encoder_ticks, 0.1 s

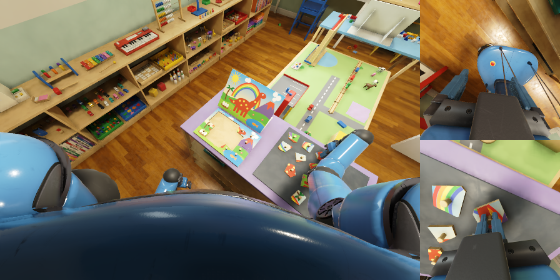R joints 47 35 57 0 -92 -44, 456 -626 811, 0 0 -100, -6 -100 0, 12. L joints -11 -34 119 0 -84 11, 216 190 726, 0 0 -100, 0 -100 0, 94. Torso joints 674. Base. Camera 93 7 1580, 46 5 -89, 11 -99 0
2588,2445,2695,2048,1004,1544,12,1926,1657,3399,2048,1088,2170,94,674,0,0,2048

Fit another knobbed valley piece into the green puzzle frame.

2587,2441,2734,2048,971,1546,0,1927,1656,3399,2048,1088,2169,94,674,0,0,2048
